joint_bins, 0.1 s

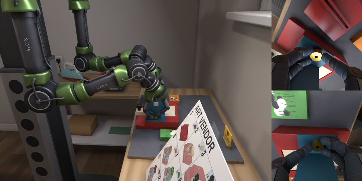R joints -15 -8 115 5 -65 -167, 456 -77 80, -3 22 -97, -99 -13 0, 14, tips 0 -16 144, 12 15 146, -12 15 145. L joints -22 -10 117 -26 -74 -121, 457 97 80, 12 -20 -97, 85 53 0, 16, tips 0 18 144, 12 -14 145, -12 -16 146. Torso joints 730. Base. Camera 479 -817 506, -13 91 -39, 99 12 -5

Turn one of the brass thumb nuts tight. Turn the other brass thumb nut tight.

118 126 130 95 124 175 0 128 124 131 128 132 130 128 131 130 137 128 128 157 140 85 0 128 128 129 128 127 128 128 128 128 128 128 128 128
